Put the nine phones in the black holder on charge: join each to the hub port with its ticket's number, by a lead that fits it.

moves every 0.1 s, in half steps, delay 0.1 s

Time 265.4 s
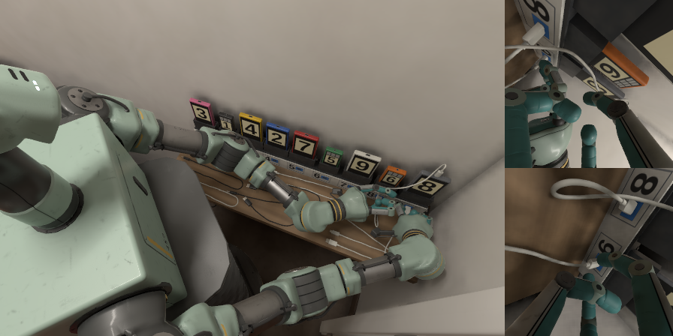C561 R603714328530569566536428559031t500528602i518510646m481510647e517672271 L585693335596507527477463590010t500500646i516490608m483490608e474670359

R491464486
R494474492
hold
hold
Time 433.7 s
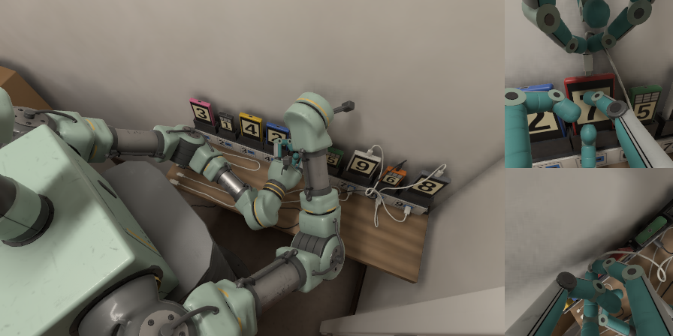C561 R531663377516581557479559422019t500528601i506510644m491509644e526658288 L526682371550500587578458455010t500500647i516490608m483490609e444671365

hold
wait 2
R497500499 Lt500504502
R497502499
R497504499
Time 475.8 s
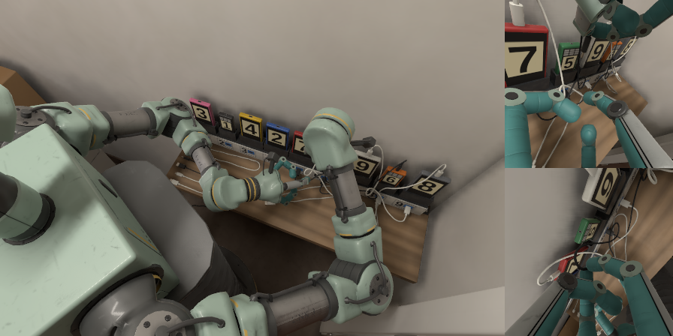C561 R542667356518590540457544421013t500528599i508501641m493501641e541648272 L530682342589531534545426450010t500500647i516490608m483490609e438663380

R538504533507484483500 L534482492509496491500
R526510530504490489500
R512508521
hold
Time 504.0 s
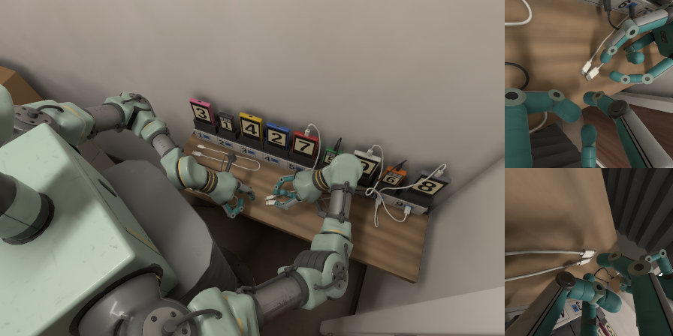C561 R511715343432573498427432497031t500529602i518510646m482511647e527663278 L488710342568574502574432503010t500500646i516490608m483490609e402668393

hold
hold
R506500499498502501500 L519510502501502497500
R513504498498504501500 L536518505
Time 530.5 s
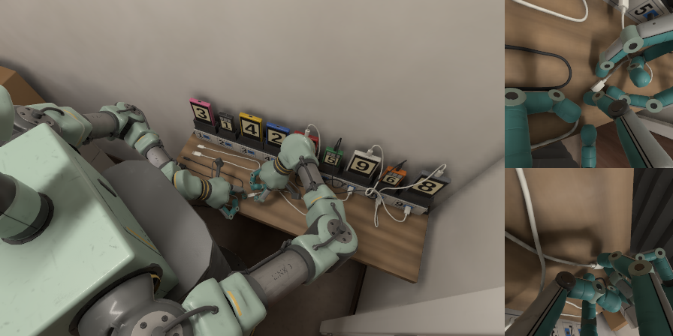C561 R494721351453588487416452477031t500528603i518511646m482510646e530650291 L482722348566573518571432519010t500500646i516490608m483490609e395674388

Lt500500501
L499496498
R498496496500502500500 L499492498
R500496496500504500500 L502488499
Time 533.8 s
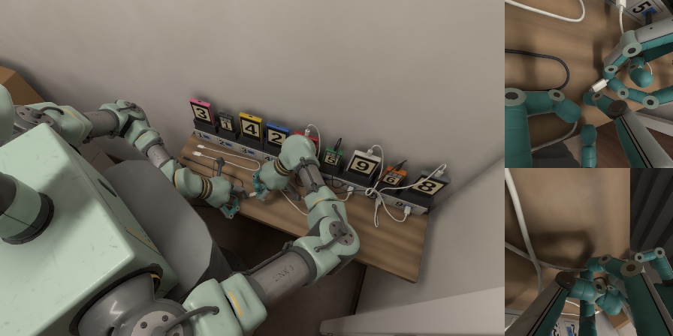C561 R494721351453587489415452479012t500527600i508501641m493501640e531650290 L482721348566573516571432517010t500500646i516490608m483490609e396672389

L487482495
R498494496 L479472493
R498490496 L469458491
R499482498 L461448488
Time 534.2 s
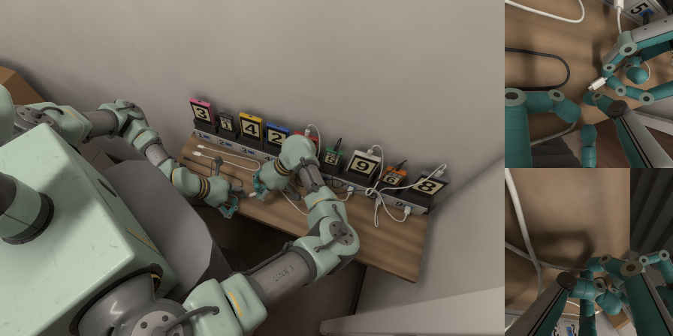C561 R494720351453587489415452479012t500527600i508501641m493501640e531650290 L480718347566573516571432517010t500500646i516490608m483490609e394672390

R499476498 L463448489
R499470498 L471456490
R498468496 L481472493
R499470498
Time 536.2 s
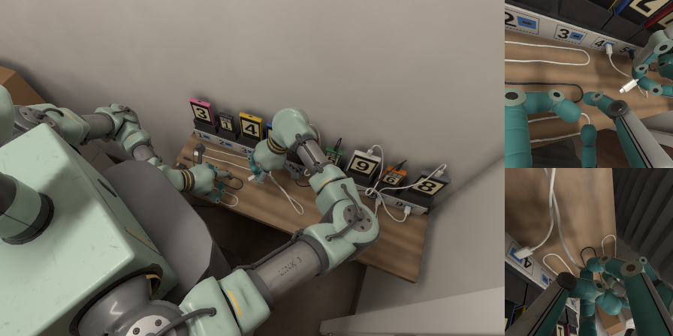C561 R493696357467594493413467464012t500527600i508501641m493501640e536634294 L471703359563564545571430501010t500500646i516490608m483490609e391675387

R487444533524472471500 L488466559547486500500
R487444533523472469500 L488466559547486502500
R487444533523472469500 L489466561547486502500
R487444533525472468500 L488468562547486502500
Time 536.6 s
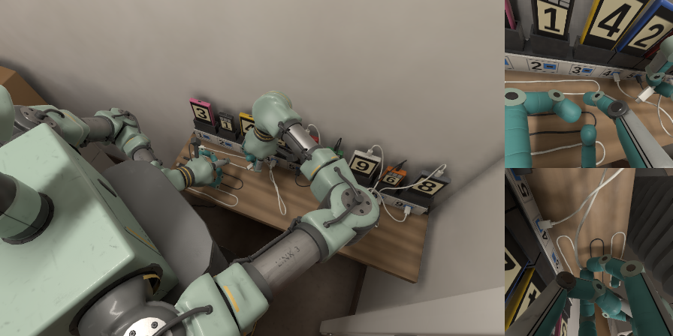C561 R492688363484599502416487447012t500527600i508501641m493501640e535627300 L469698370558550564572431488010t500500646i516490608m483490609e390677385

R486446531525472470500 L488468562547486500500
R486446531524472471500 L488468562547486502500
R486446531524472471500 L489466561547486500500
R489446532523470469500 L490468558545486501500
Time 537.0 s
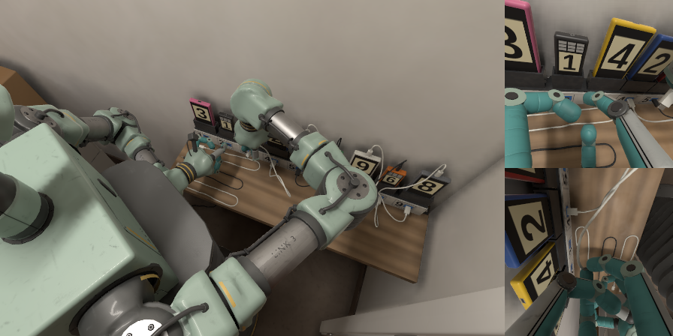C561 R490679369499599514425509434012t500527600i508501641m493501640e533620304 L467692381553531579574437476010t500500646i516490608m483490609e389676386

R489446532525470468500 L490472554540488501500
R489444532525472468500 L491478542531490500500
R488446530525472470500 L493484528522492500500
R488446530524472471500 L496488515513496500500
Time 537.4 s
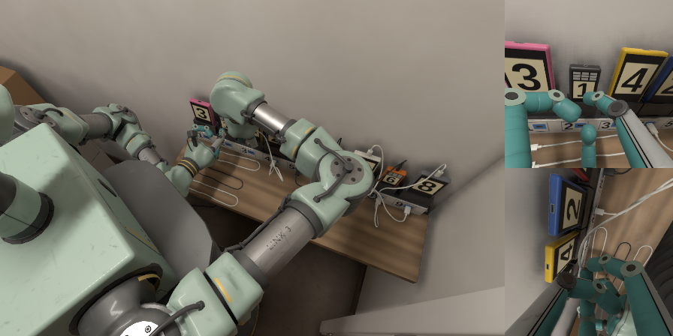C561 R489671375513595528440530426012t500527600i508501641m493501640e530614308 L466688389547515587575442469010t500500646i516490608m483490609e389674388

R488446530524472471500 L498492505507498501500
R489448532523472469500
R491452533524472471500
R495464536521476474500
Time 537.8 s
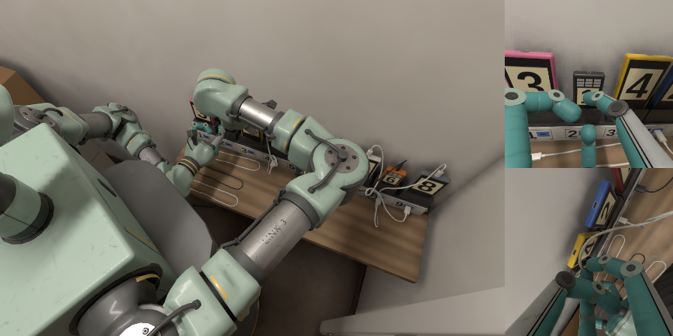C561 R488663381523587543459549423012t500527600i508501641m493501640e528611311 L465688390547513587576443468010t500500646i516490608m483490609e389674388

R500478538516480479500
R506494535511488486500
R508504530507492492500
R506506517
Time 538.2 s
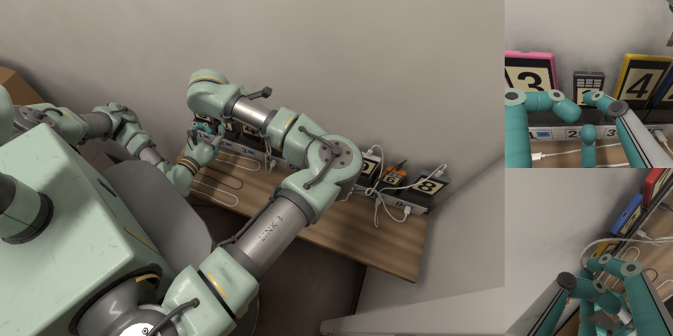C561 R488661388526582551471558424012t500527600i508501641m493501640e526612312 L465688390547513588576443468010t500500646i516490608m483490609e389674388

hold
hold
hold
hold
hold
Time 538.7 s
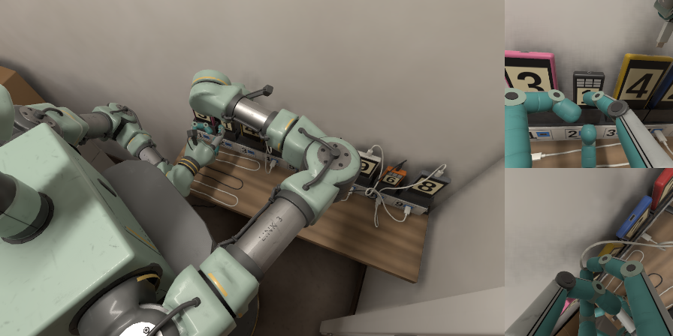C561 R489661389526581552472558424012t500527600i508501641m493501640e526613312 L465688390547513587576443468010t500500646i516490608m483490609e389674388

R502500504498500501500 L509496496503500501500
R505502511496500502500 L519492493505500502500
R508506516495500503500 L539486488511502504500
R509508518493500503500 L555480485514504506500
R506508513 L568476480520506508500
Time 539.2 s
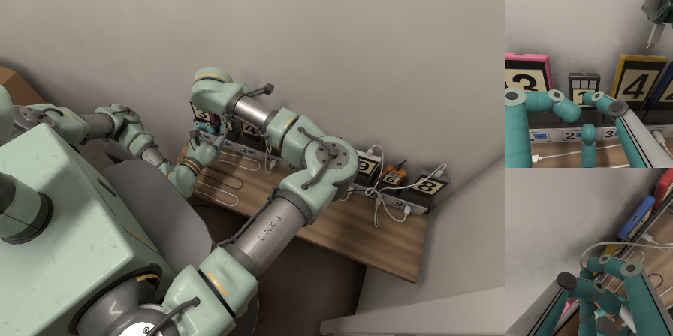C561 R489662391526582550471556423012t500527600i508501641m493501640e525614313 L469687389547511588576445466010t500500646i516490608m483490609e394675387

R503506505 L575474480522506509500
L573474480522504509500
R501500497 L566478484520504508500
L549482492
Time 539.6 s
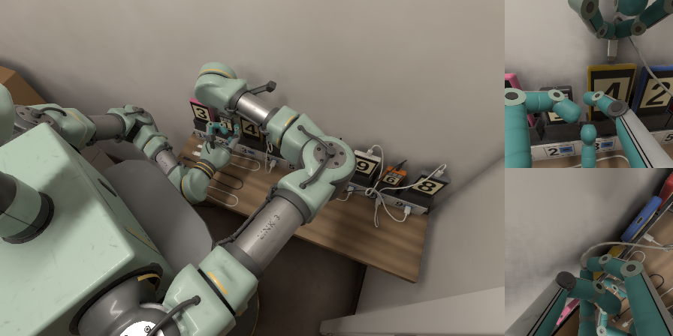C561 R490664392525584549471555421012t500527600i508501641m493501640e525615314 L481683387549503587578454458010t500500646i516490608m483490609e406675386

L534488501508502503500
L520492508504502503500
L511496510
L506496508
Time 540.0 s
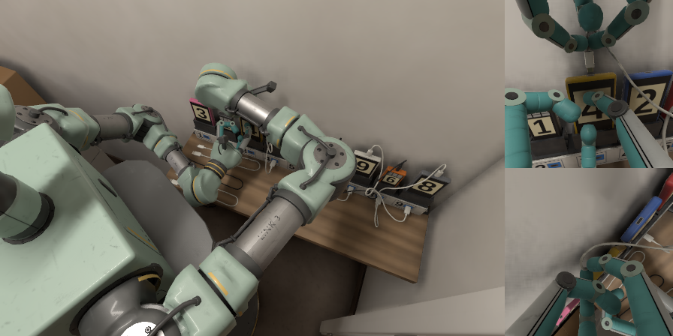C561 R490664392525584549471555421012t500527600i508501641m493501640e525615314 L486681387550500587578457455010t500500646i516490608m483490609e409673386

L503498505
Lt500501501
hold
Lt500502502
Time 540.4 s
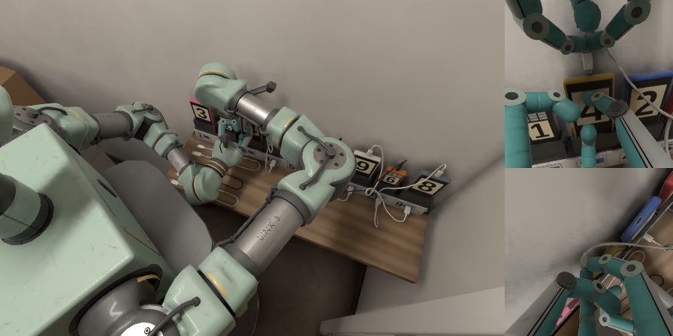C561 R490664392525584549471555421012t500527600i508501641m493501640e525615313 L487681388550500586578458455011t500498646i516490608m483490609e410672387

Lt500503502
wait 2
R497498499 Lt500504502
R497500499
hold
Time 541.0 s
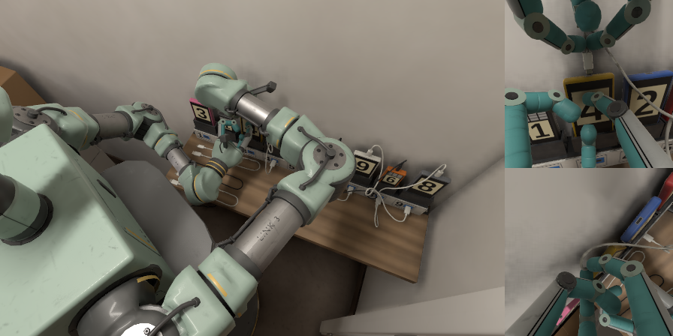C561 R490664392525584549471555422012t500527600i508501641m493501640e524615314 L487681388550500586578458455011t500499646i516490608m483490609e410672387

R498502501 Lt500505503
hold
hold
Lt500505503
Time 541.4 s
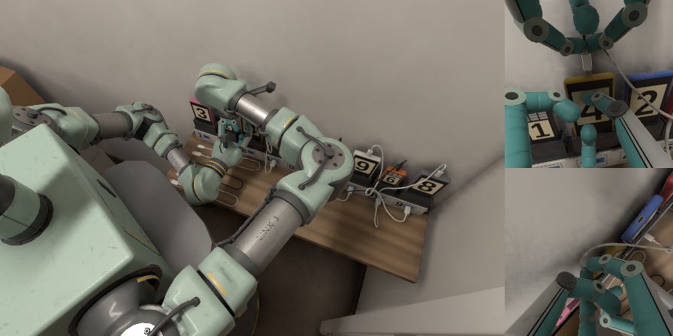C561 R490664393525584549471555421012t500527600i508501641m493501640e524615314 L487681388550500586578458455010t500499646i516490608m483490609e410672387

hold
Lt500505503
hold
Lt500506503
hold
R501496497
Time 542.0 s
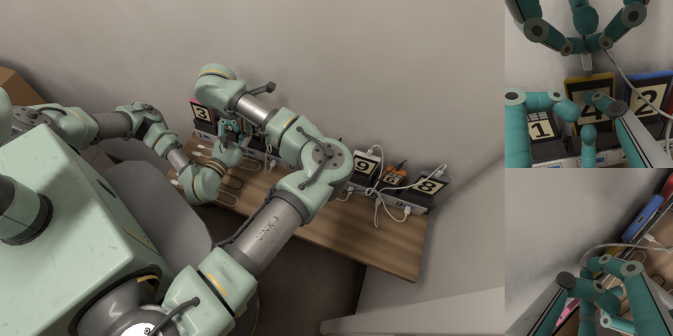C561 R490664393525584549471555421012t500527600i508501641m493501640e524615314 L487681387550500586578458455010t500499646i516490608m483490609e410672387

hold
hold
hold
Lt500505503
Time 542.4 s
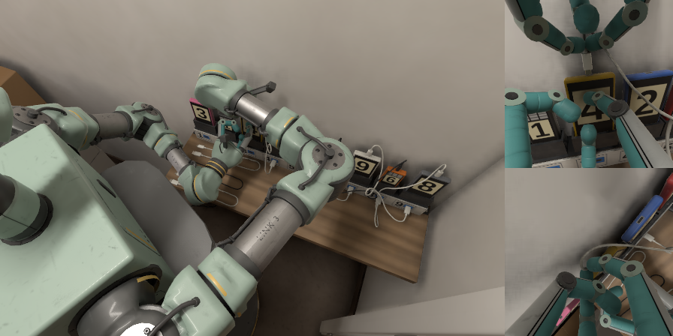C561 R490664393525584549471555421012t500527600i508501641m493501640e524615314 L487681387550500586578458455010t500500646i516490608m483490609e410672387

hold
R501498497
R503498496
Lt500505503
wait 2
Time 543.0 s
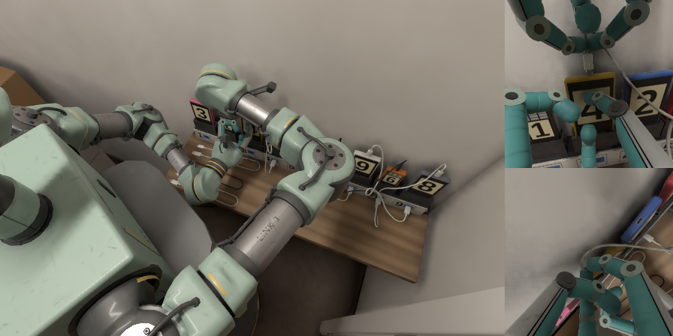C561 R490664392525584549471555422012t500527600i508501641m493501640e525615313 L487681387550500586578458455010t500500647i516490608m483490609e410672387

hold
R499498498
hold
R499500498
hold
R499504498
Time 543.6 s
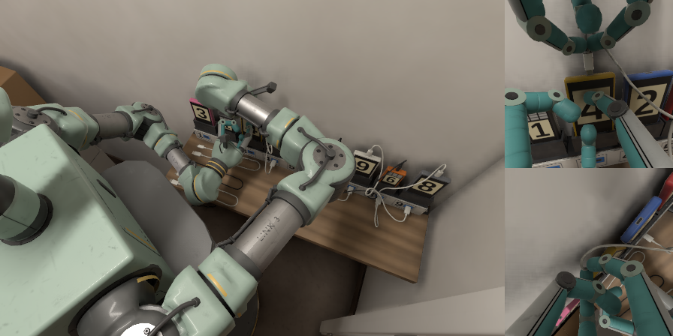C561 R490664392525584549471555422012t500527600i508501641m493501640e525615313 L487681387550500586578458455010t500500647i516490608m483490609e410672387

R499506498
R499508498
R500510496
R500514496
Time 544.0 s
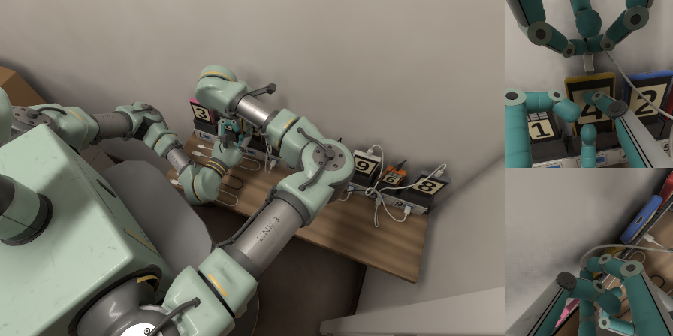C561 R490665392525583549471555422012t500527600i508500640m493500640e525616313 L487681387550500586578458455010t500500647i516490608m483490609e410672387

R500516496
R498518496
R498518496t500500499
Ri490503497m510503497
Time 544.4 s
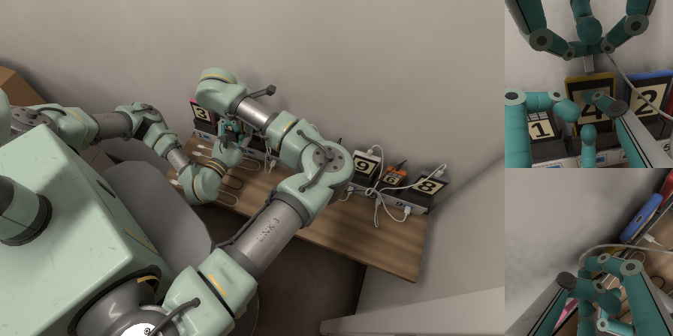C561 R490666392525583550471555422013t500527599i508497639m493497638e525617313 L487681387550500586578458455010t500500647i516490608m483490609e410672387

R500514496t500500501m509504498
Ri490505498m509505498
Rt500501502
Ri491505498 Lt500504502
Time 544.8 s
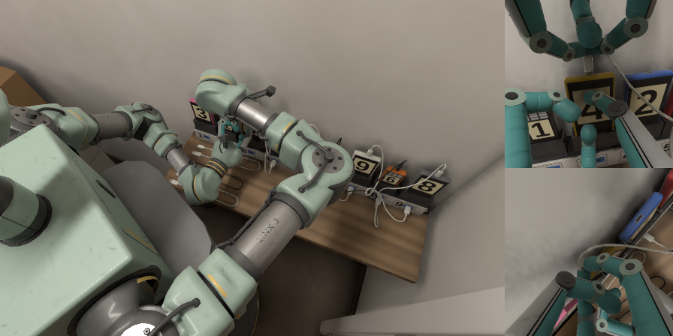C561 R490667392525583550471556422013t500528601i508497639m493496638e525617313 L487681387550500586578458455010t500500647i516490608m483490609e410672387

R501514497
hold
hold
R501510497
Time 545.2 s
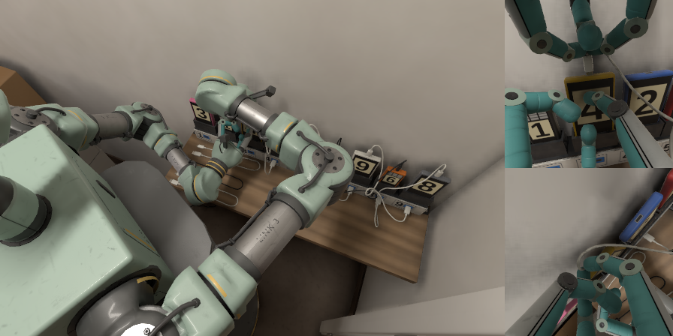C561 R490667392525583550471556422014t500528601i508496638m493496638e525617313 L487681387550500586578458455010t500500647i516490608m483490609e410672387

R501508497
R501504497
R502500499
R502494499
R502490499
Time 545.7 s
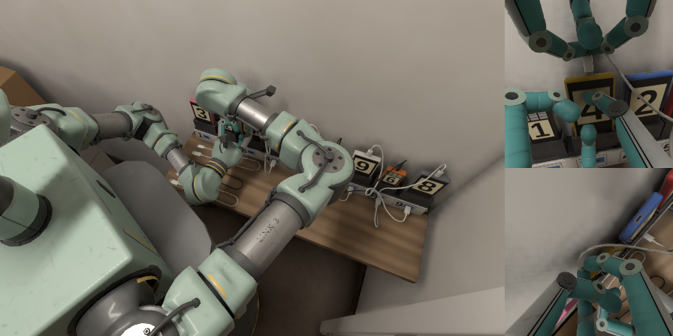C561 R490666392525583549471555422014t500528601i508497639m493497639e525617313 L487681387550500586578458454010t500500647i516490608m483490609e410672387

R502488499t500500501
R502486499i491502496m509502496
R500488500t500499498i490500495m510500495
R500488500
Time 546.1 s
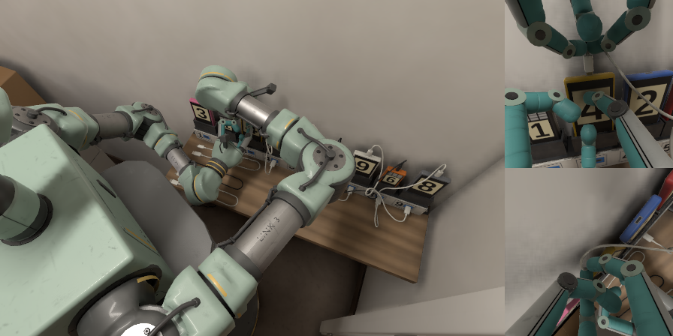C561 R490665392525584549471555421013t500528602i508501641m493501640e525615313 L487681387550500586578458454010t500500647i516490608m483490609e410672387

Ri489499494
hold
hold
hold
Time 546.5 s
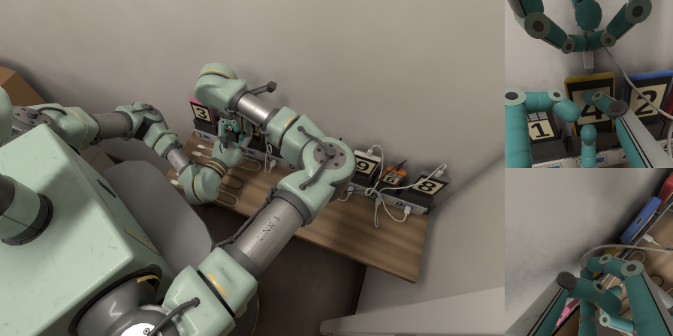C561 R490664392525584549471555421012t500527599i508501641m493501640e525614313 L487681387550500586578458454010t500500647i516490608m483490609e410672387

R499500498
R498502496
hold
hold
R499498498
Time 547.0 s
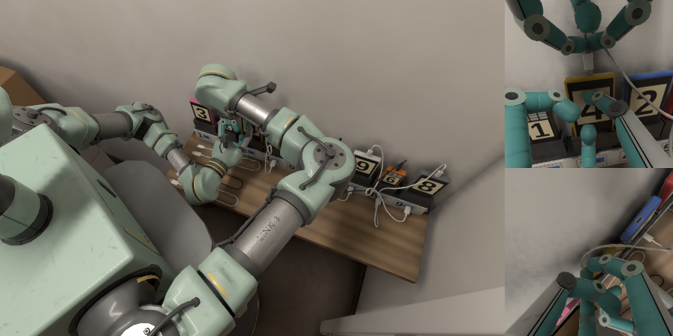C561 R490664392525584549471555421012t500527599i508501641m493501640e525615313 L487681387550500586578458454010t500500647i516490608m483490609e410672387

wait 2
R499498498
R499500498
R499502498
R499504498
R498506496
R498508496
